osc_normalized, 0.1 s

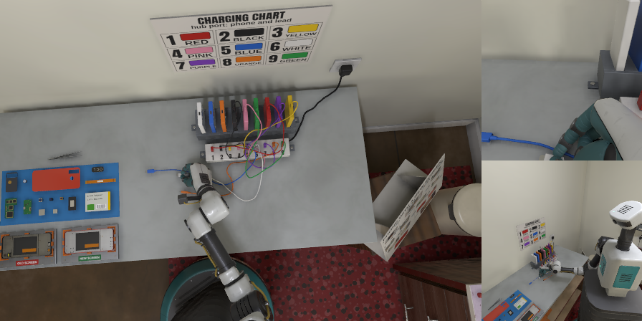R 553 -286 836, 41 46 -78, 78 -63 3, 0, tips 16 41 122, 17 55 124, 6 43 69, -10 41 61, -22 40 54. Base. Camera 300 -368 2091, 14 -9 -99, -56 -83 -1

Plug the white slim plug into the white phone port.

[-0.014, -0.014, 0.038, -0.005, -0.002, 0.001, 0.47, -0.002, -0.009, -0.002, -0.002, 0.006, 0.001, 0.000, 0.000, 0.000, 0.000, 0.000, 0.000, 0.000, 0.000, 0.000, 0.000, 0.000, 0.000]
